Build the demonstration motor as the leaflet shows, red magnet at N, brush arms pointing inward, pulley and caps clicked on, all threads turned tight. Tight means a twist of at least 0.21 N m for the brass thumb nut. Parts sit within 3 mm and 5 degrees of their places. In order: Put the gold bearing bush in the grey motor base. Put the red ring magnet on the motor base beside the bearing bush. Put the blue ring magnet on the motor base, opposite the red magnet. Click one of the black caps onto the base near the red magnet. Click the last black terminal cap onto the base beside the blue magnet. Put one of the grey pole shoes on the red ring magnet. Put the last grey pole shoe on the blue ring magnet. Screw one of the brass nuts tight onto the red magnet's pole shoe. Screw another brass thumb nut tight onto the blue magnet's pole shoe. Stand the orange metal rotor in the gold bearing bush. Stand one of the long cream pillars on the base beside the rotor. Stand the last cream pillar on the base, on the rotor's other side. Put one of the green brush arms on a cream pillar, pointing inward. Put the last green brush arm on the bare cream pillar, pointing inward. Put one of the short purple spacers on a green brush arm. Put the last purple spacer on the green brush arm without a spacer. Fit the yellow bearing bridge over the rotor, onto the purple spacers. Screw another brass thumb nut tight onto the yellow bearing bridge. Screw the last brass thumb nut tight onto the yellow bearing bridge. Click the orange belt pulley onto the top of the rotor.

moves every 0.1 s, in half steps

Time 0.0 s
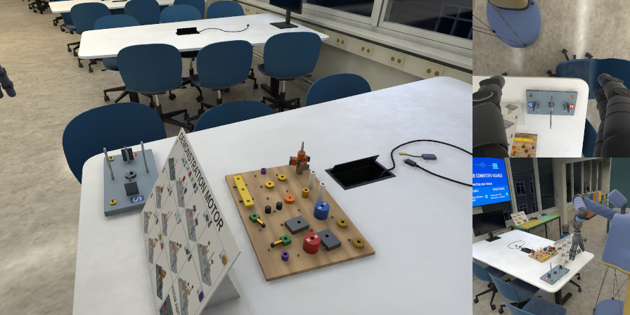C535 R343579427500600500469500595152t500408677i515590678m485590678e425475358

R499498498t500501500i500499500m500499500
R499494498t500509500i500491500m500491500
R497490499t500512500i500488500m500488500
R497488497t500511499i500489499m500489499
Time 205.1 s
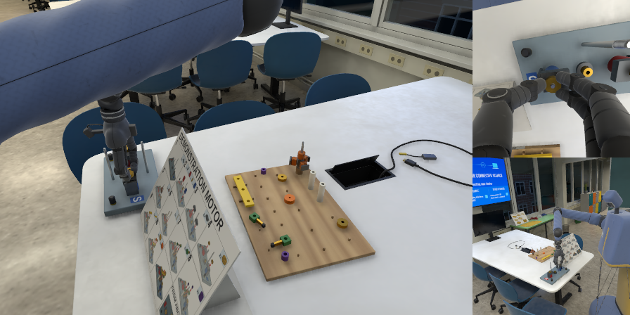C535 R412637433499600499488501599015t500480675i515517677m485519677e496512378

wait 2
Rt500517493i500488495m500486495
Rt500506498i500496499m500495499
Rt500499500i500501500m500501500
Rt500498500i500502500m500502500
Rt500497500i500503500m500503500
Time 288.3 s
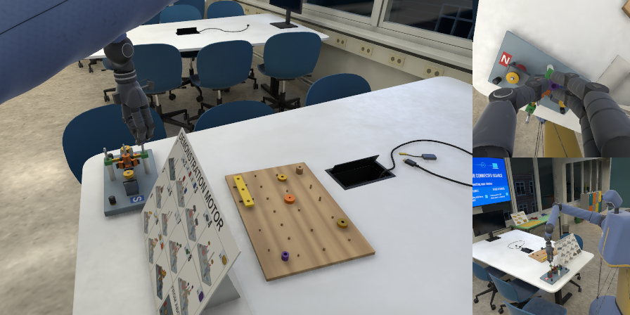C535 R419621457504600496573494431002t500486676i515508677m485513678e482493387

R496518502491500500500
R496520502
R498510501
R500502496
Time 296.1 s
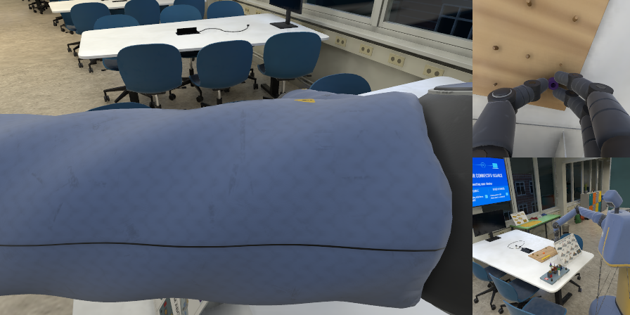C535 R521652372502600496545496411007t500484677i515514678m485513679e524523277

R500492496t500499500i500499500m500500499
R498478496t500504498i500498499m500497498
R496458500t500508497i500497499m500495498
R495442503t500511496i500494498m500493498
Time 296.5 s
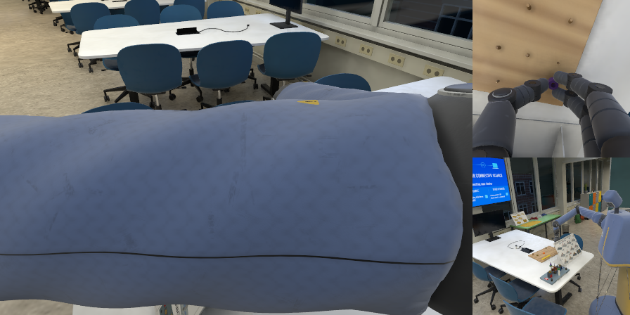C535 R522647372502600496545495411004t500486676i515513678m485512678e523523276

R495422509
R491408515i500492497m500494498e495468504
R488398527i500491496e496458515
R481392540e496454530
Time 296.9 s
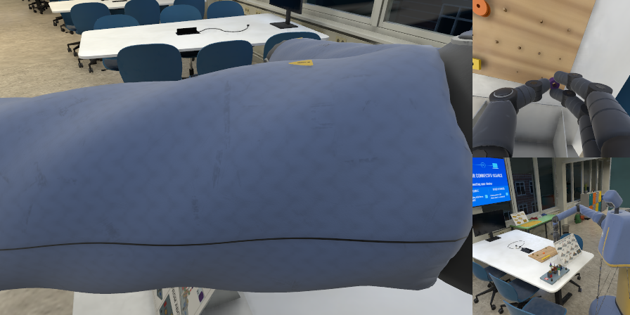C535 R520628376502600496545495411001t500487676i515513678m485508677e522517275

R475398551i500490496m500498499e497450546
R469404563e495446562
R463414572e489426576
R455422580e479408584
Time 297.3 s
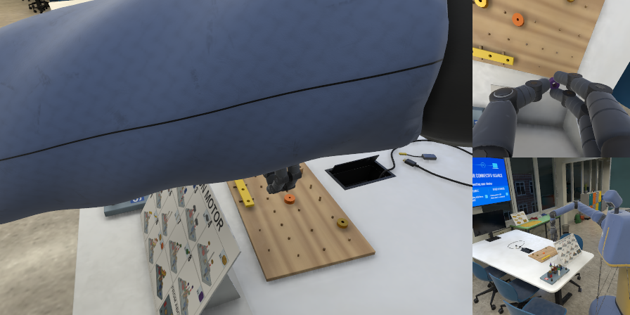C535 R514610390502600495545495411001t500487676i515513678m485508677e521504287

R448432583e474408587
R440442585e476432588
R433452584e479454589
R430462583e480468586
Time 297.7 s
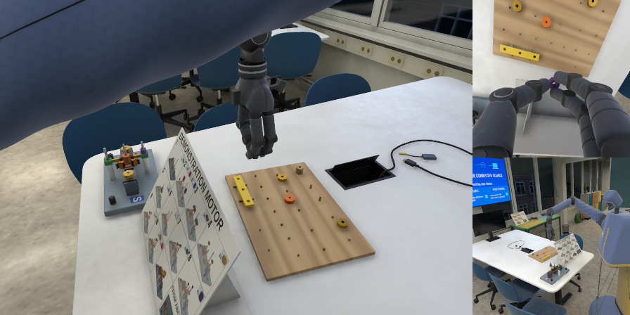C535 R502599407503600495545494411001t500487676i515513678m485508677e516488306

R424468583e478472587
R417474582e468460589
R412480578e459450587
R410484572e461462584
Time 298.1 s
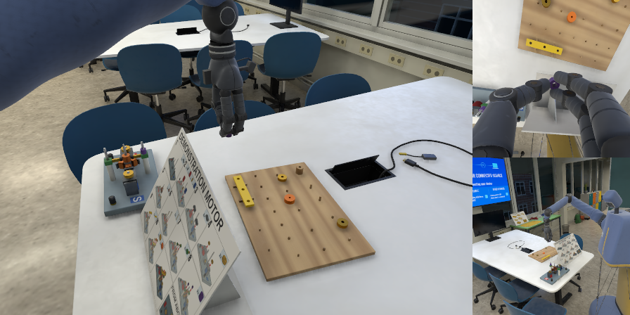C535 R485595425503600495545494411001t500487676i515513678m485508677e508478326

R406490568e467482581
R403496562e471494577
R399502557m500499500e470498578
R394502553e469500576
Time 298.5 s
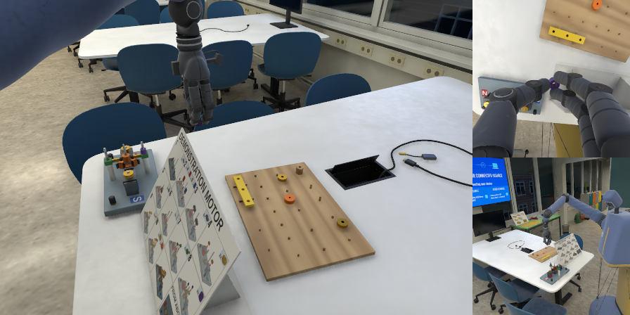C535 R465595438503600495545494411001t500487676i515513678m485508677e500474343

R392508547e468502574
R389508542e465504573
R387512537501500502500e465508571
R388516529e465510567
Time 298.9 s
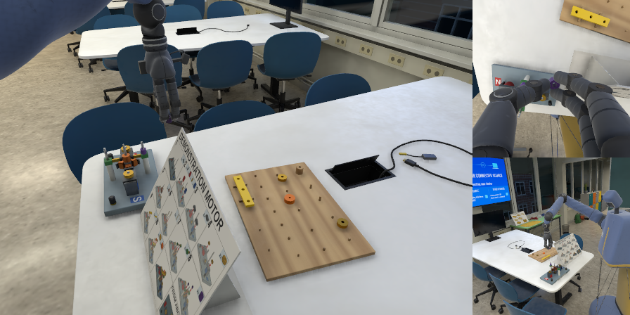C535 R442597447503600495545494411001t500487676i515513678m485509677e492474360

R389518522e464512565
R385520518e461514569
R385522513e462516566
R384526507e459518565
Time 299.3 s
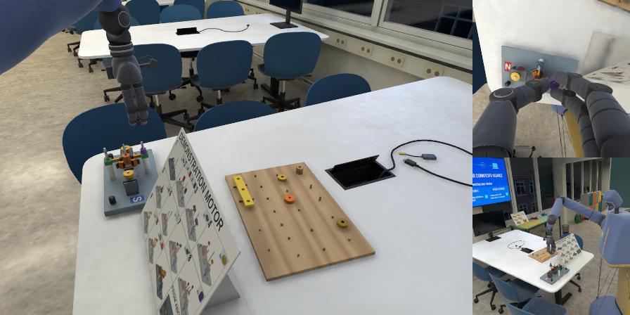C535 R419602450503600495545494411001t500487676i515513678m485509677e482475375

R388532501501500502500e460522562
R393534496e460524560
R406536492
R422536489
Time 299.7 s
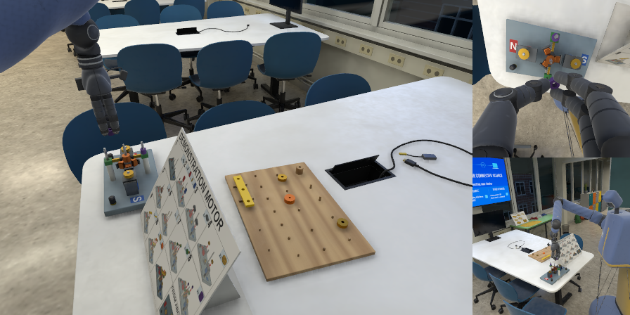C535 R398610449503600495545494411001t500487676i515513678m485509677e473479388

R447534491
R468530493
R485518496
hold
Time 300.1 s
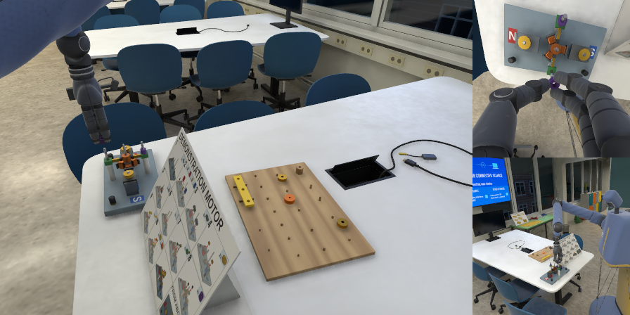C535 R393615448502600495545495411001t500487676i515513678m485509677e470483393

hold
hold
R498508501
R498518501496500500500
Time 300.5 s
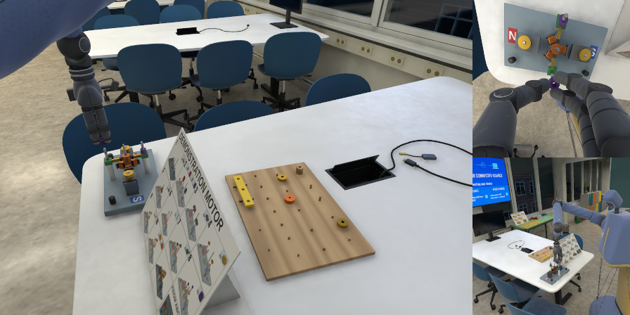C535 R393616448502600495545495411001t500487676i515513678m485509677e470484394

R498522501495500498500
R496516502495500498500
R496512500
R497508499i500489495m500499500
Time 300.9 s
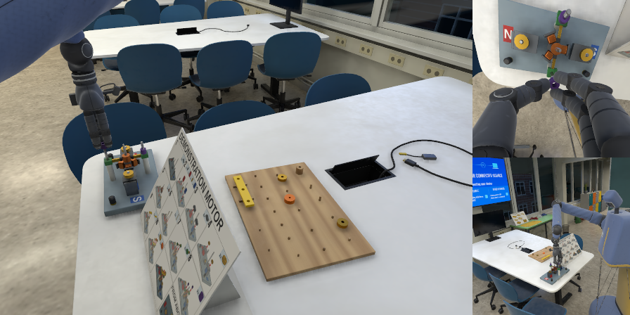C535 R392620449503600492545491411001t500487676i515513678m485509677e468487397

R499506498
R499504498
hold
R498500501
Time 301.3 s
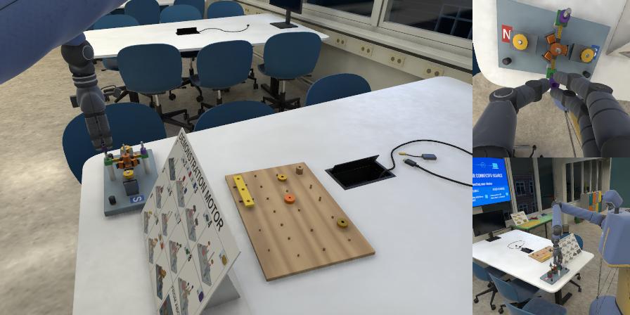C535 R393621449503600492545491411001t500487676i515513677m485509677e468488397

hold
R497498499
R497500499
R497508499498500501500
R497518499496500502500e503514505
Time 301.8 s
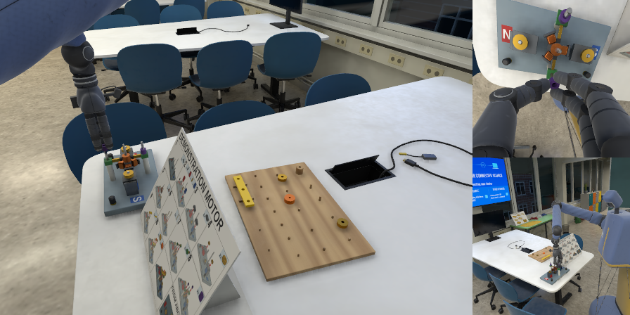C535 R393622449502600491545491411001t500487676i515513677m485509677e468489397

R498518501e503514505
R498510501e503510503
Re504506500
R498500496
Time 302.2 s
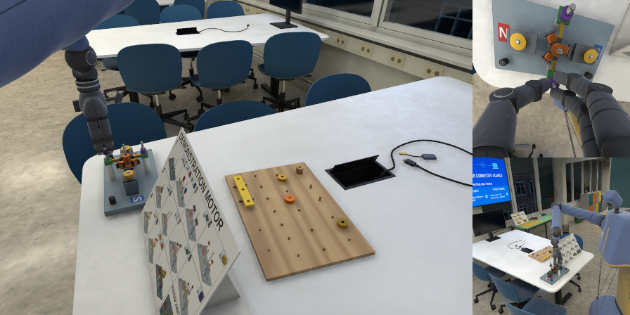C535 R393625449502599490545490411001t500487676i515513677m485509677e468490398

R499500498
R499500503
R496500502
R496500500
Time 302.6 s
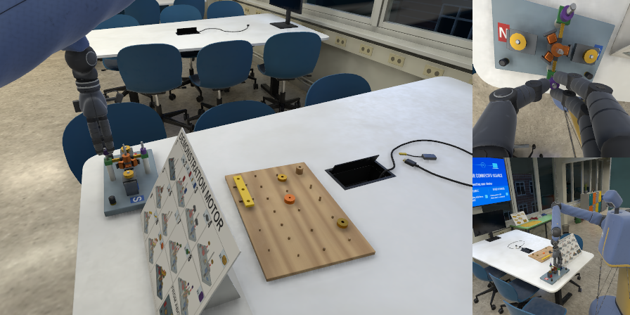C535 R393625449502599490545490411001t500487676i515513677m485509677e468490398

R496502500
R497502499
hold
hold
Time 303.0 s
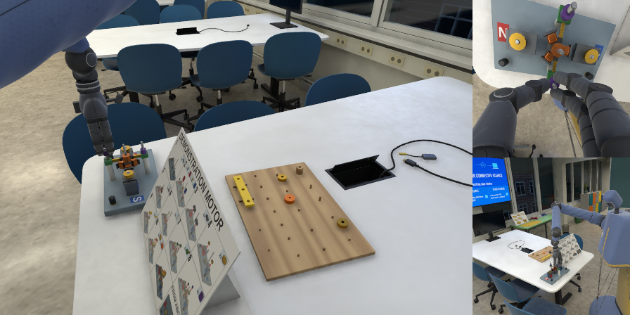C535 R393626449502599490545490411001t500487676i515513677m485509677e468491398

hold
R497508499
R497518499
R499522498
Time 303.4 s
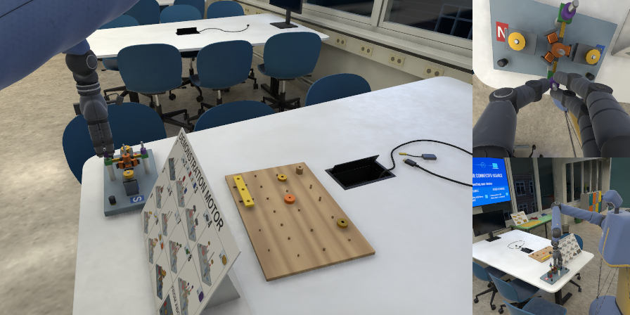C535 R393628449502599490545490411001t500487676i515513677m485509677e468492399

R500516500t500505498i500492497m500500501
R498510501t500502499i500497499m500500501
Rt500499500i500501500m500501500
Rt500498500i500502500m500502499
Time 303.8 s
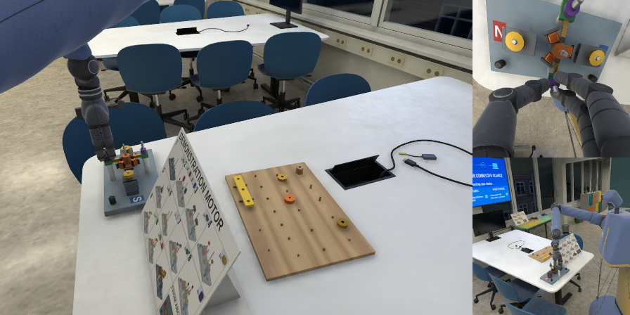C535 R393630449502599490545490411002t500486676i515514678m485509678e468494400

Rt500497500i500503500m500504500
Rt500496500i500504500m500505500
R499498498t500491500i500510500m500514500
Ri500510500m500516500
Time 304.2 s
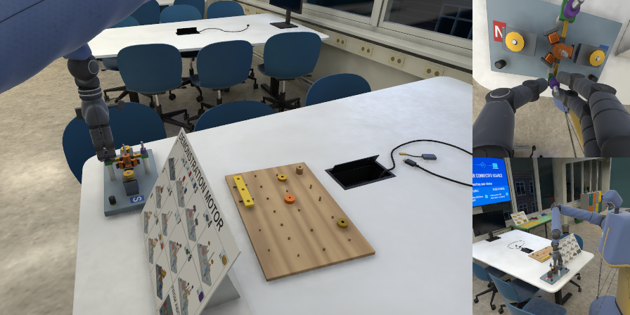C535 R393631449502599490545490411013t500481676i515519678m485515677e468494400

Rm500515500
R497494499t500498501i500501501m500504501
R497478499m500498501
R500460500501504502500i500497500
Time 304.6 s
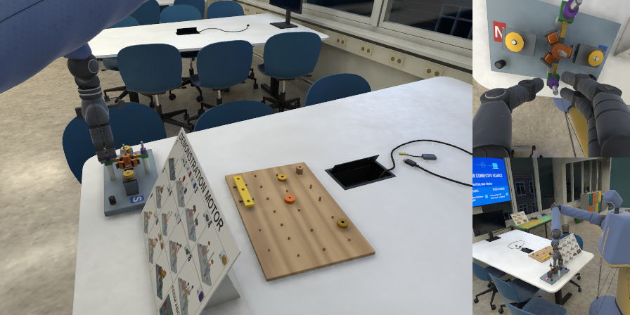C535 R393629449502599490545490411027t500476677i515525678m485526678e468493399

R511440506501516502500e514468474
R529430511500528500500
R556432521502538499500
R582446524502546499500t500496500i500504500m500503500
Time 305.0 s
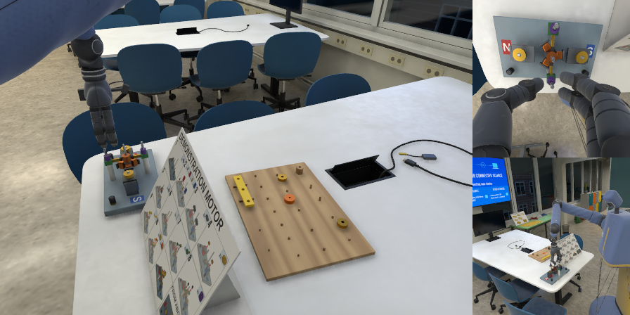C535 R399616451500600491528492404025t500476677i515523678m485523678e473486392

R603464523500548500500t500492500i500508500m500507500
R608476519500546500500i500507500
R611488513502544499500e552508445
R611494506501544497500
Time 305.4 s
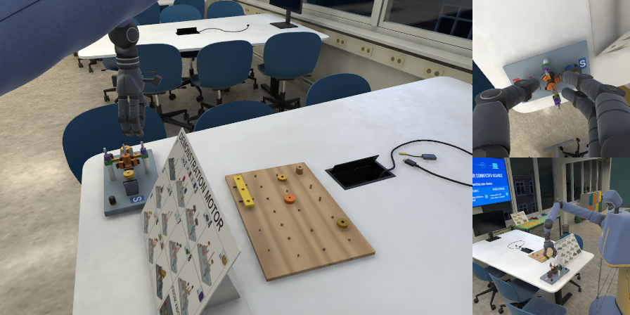C535 R422611455496600492495492400039t500468677i515530678m485530678e485487380

R611500502501544497500
R610506496503542497500
R611512488503542497500
R608516481501542497500e547524443
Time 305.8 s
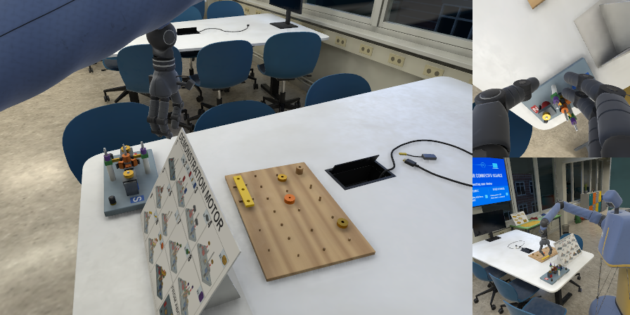C535 R446613455495600495464493407040t500468677i515530678m485530678e496492367

R606520478501542497500e544524442
R606522471501544497500e543528441
R603526466501544497500
R601532462501542497500
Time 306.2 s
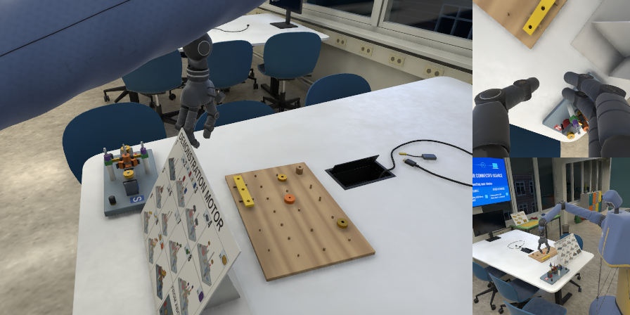C535 R469618449495600496436494423040t500468677i515530678m485530678e506497354

R595538457501542497500
R590544452500544496500e537538441
R581550452500544496500e532538446
R573556453501544497500e529544449
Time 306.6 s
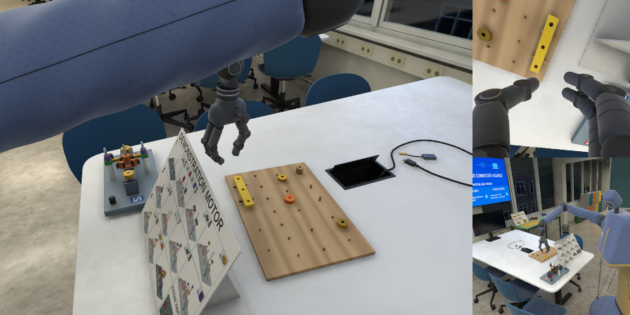C535 R488628440496600498415495447040t500468677i515530678m485530678e514505341

R556562459501540497500
R539560469501536497500
R518550483501526497500
R507540490499516498500
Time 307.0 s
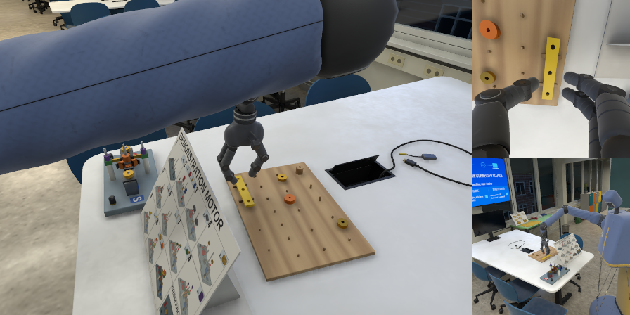C535 R498641433496600499405496470040t500468677i515530678m485530678e518513335

R500520496
hold
hold
hold
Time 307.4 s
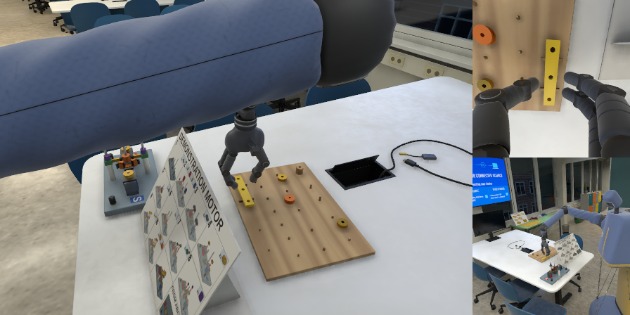C535 R498644432497600499404496473040t500468677i515530678m485530678e518515335

hold
R498498501
hold
R496498502
R496496502
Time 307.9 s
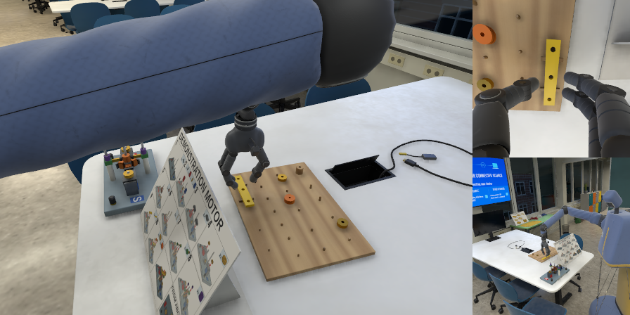C535 R498644433496600499404496473040t500468677i515530678m485530678e518515335

hold
hold
hold
R499510498
R498522496
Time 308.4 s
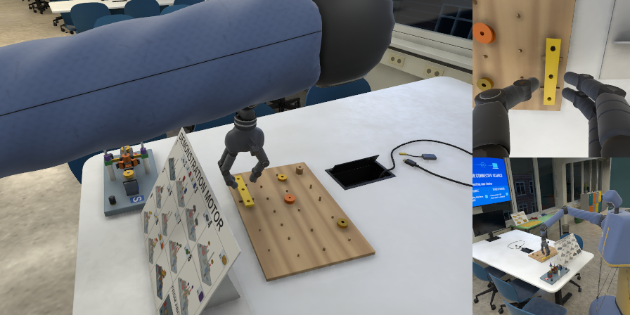C535 R498644433497600499404496473040t500468677i515530678m485530678e518516335

R498532496500502500500e501516506
R499532498t500505500i500496500m500495500
R497526499t500512500i500488500m500487500
R497518499t500512500i500488500
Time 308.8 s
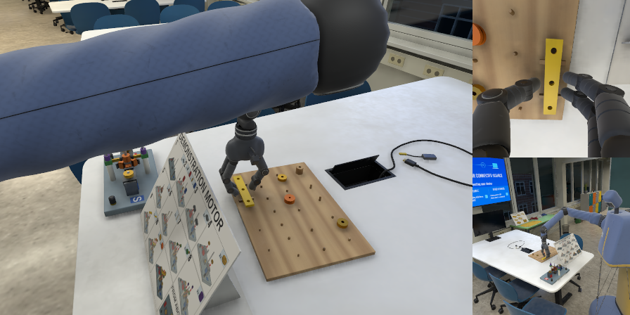C535 R498651432496600499404496474031t500473677i515526678m485526679e518519337

R497508499t500504500i500497500m500497500
Rt500504498i500498499m500497498
Rt500510496i500493497m500492496
Rt500515494i500489496m500488496
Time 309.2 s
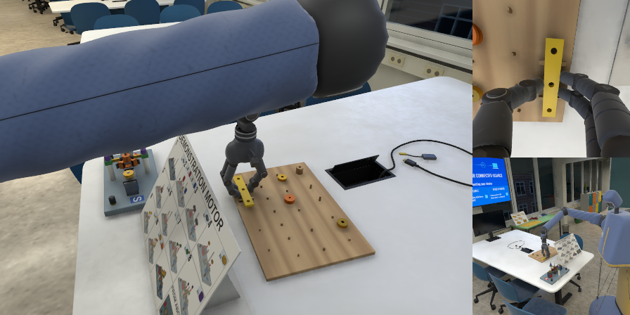C535 R498653432496600499404496474022t500477676i515522678m485522678e518519337

Rm500488496
Rt500515494i500489496m500488496
R497496499
R497486499t500514495
R496474500500502500500
R492462506500510500500
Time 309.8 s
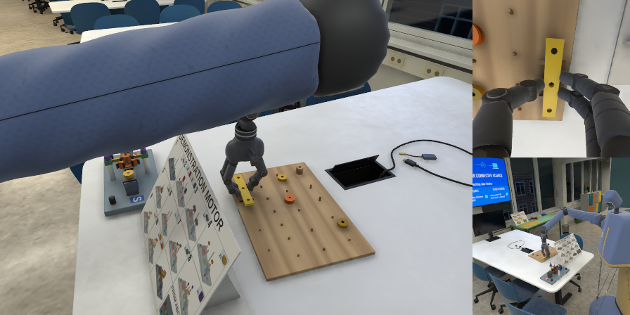C535 R498651432496600499403496474021t500478676i515522677m485521678e518519336

R484456514500516500500
R470452525500524500500
R457450535500530500500
R441446545500534500500e483482541
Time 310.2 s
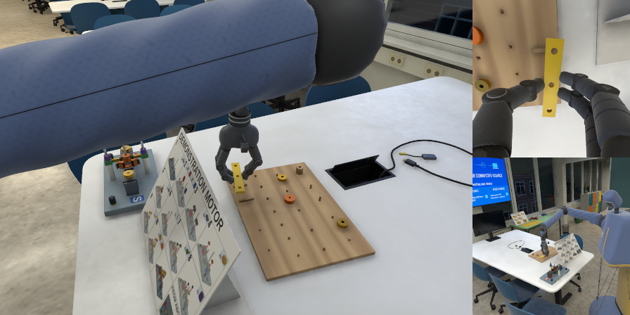C535 R493641437496600500401496490021t500478676i515522677m485521678e517516339

R431446547500538500500e479480549
R420444550500540500500e476480553
R416450547500538500500
R408452544500538500500e468470559
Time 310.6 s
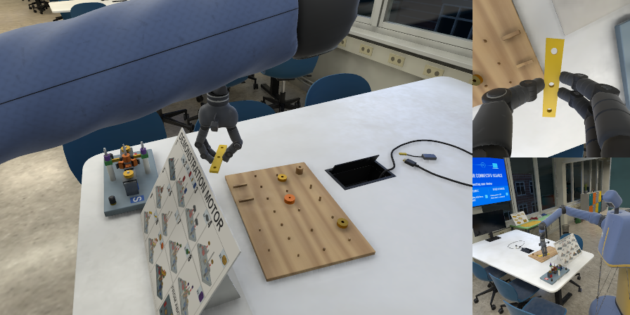C535 R477631448497600501402497518021t500478676i515522677m485521678e512511349

R406456539501540502500e463460559
R401456534501540502500e465466553
R400458526501538502500e470484549
R397462521501538502500e468488550
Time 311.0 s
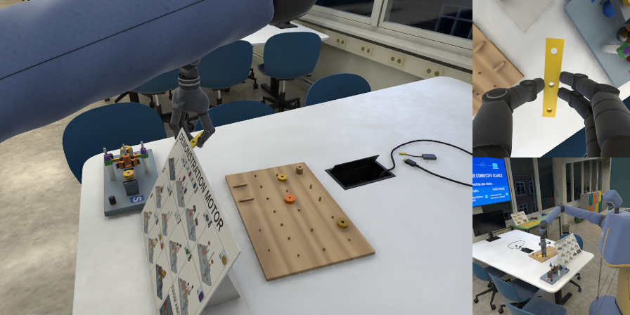C535 R458622455497600502411497545021t500478676i515522677m485521678e505503361

R396464517501538502500e459464550
R392466510500540500500e458462548
R391466502500540500500e465476543
R392476495499540503500e472496539
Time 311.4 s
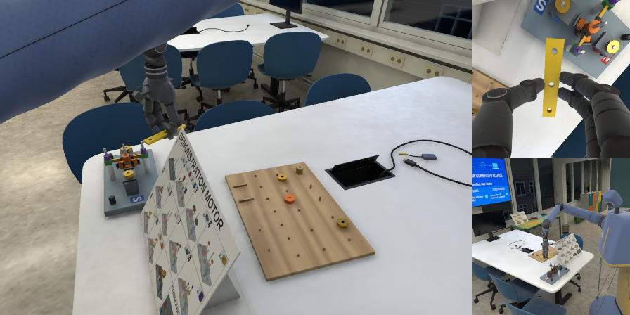C535 R436616458498600503427497569021t500478676i515522677m485521678e496496371

R397480490499540503500e468494541
R402488483501538502500e460474538
R408494481501536502500e460470534
R420504479501534502500
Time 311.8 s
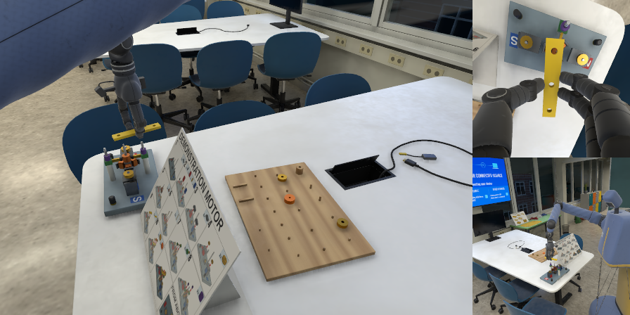C535 R416613455499600504449496586021t500478676i515522677m485521678e488491379

R441514481500530500500
R465522485500522500500
R481526491499514503500
R491516495
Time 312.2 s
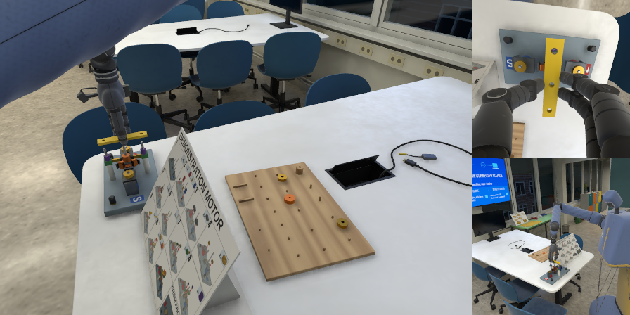C535 R407618452499600504465496594021t500478676i515522677m485521678e485495384

hold
R496498500500500500500
hold
R497500499
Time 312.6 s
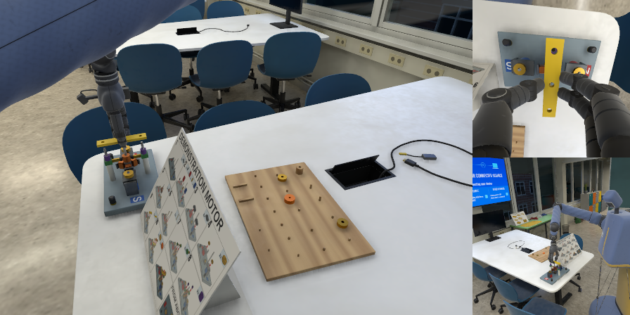C535 R407619452499600503465496594021t500478676i515522677m485521678e485495384

R497508499
R496518500
R496518500
R497510499
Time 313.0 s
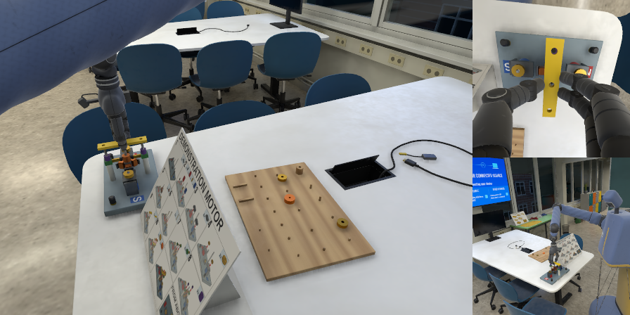C535 R406622452499600503465497594021t500478676i515522677m485521678e485498385

R497504499
R497504499
hold
hold
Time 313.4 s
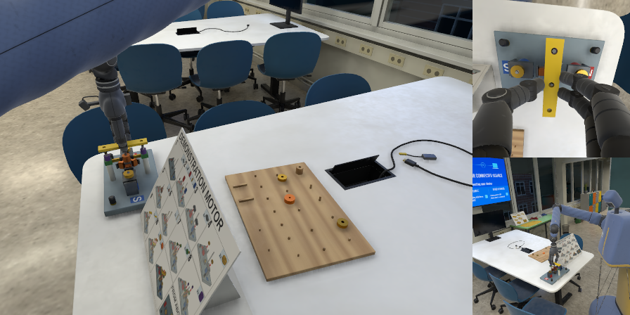C535 R407623452499600503465496594021t500478676i515522677m485521678e486499385

hold
hold
hold
R497498497
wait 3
R497508499e499504503
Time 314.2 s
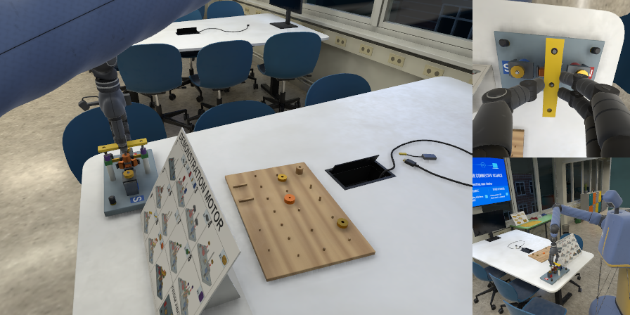C535 R406623452498600503465496594021t500478676i515522677m485521678e486499385

R497518499
R497518499
R497510499
R498502501
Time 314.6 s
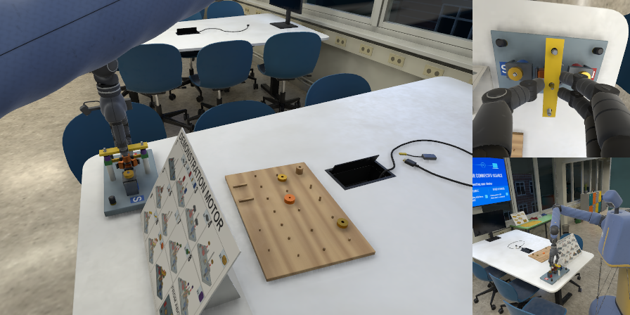C535 R406627452498600503465496594021t500478676i515522677m485521678e485500386

R496500502
R497500497
hold
R498498496
